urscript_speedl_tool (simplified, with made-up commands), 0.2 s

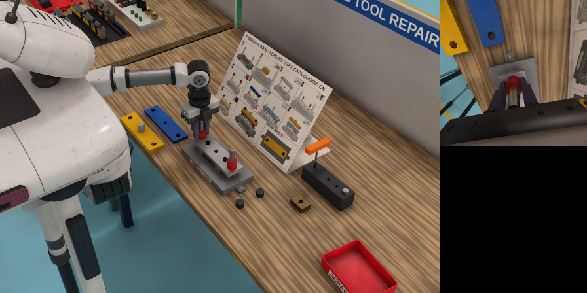R -68 1060 1272, 0 100 0, 82 0 57, 29. Base. Camera 1140, 0 66 75, 100 1 0

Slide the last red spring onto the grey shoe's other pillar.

speedl(in_tool([0.001, 0.000, -0.003, 0.00, 0.00, 0.00]), a=5)
rq_move(95)
set_base([0.000, 0.000, 0.00])
